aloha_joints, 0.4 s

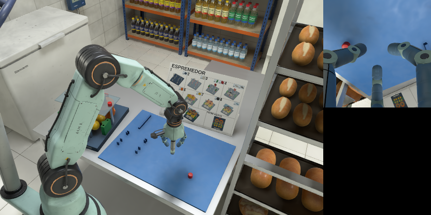R joints 29 16 114 9 41 -61, 366 -207 141, 2 1 -100, 90 44 2, 38, tips 0 -27 146, 23 14 147, -23 14 146. Torso joints 221. Base. Camera -308 -531 1022, 65 37 -66, 50 -87 1
[0.508, 0.286, 1.982, 0.156, 0.719, -1.071, 0.27, 0.000, -0.027, 0.146, 0.023, 0.014, 0.147, -0.023, 0.014, 0.146, 0.221, 0.000, 0.000, 0.000]

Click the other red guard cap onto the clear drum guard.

[0.652, 0.448, 1.889, 0.173, 0.672, -1.233, 0.27, 0.000, -0.027, 0.146, 0.024, 0.013, 0.147, -0.024, 0.014, 0.146, 0.221, 0.000, 0.000, 0.000]
